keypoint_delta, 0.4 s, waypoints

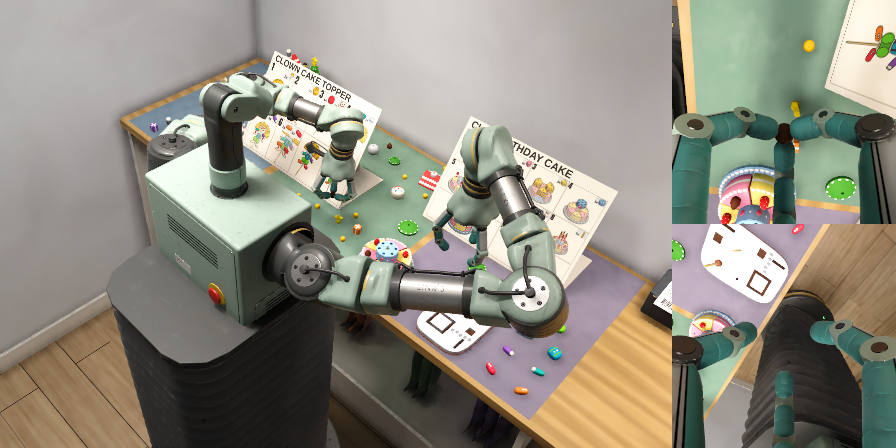R 289 907 912, 0 100 0, -66 0 -75, 53, tips 0 -35 147, 30 17 147, -30 18 146. L 41 1140 1321, -10 99 5, 7 -5 100, 12, tips 0 14 132, 13 -7 132, -12 -7 132. Base. Camera 2018, 3 68 73, 100 -4 0

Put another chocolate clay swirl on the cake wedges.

R500500499497500498503500504t500500500i500500500m500500500 L597501372510499500499499528t500499499i498502498m503501498 B500500500
